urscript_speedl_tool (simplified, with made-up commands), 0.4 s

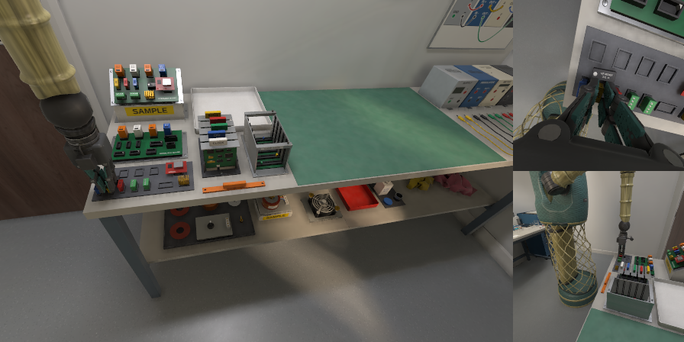R -366 536 449, 1 100 0, 97 -1 22, 11. Base. Camera 580, 6 71 70, 100 -9 0

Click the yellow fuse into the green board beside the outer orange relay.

speedl(in_tool([0.001, 0.001, -0.015, 0.00, 0.00, 0.00]), a=5)
rq_move(255)
set_base([0.000, 0.000, 0.000])
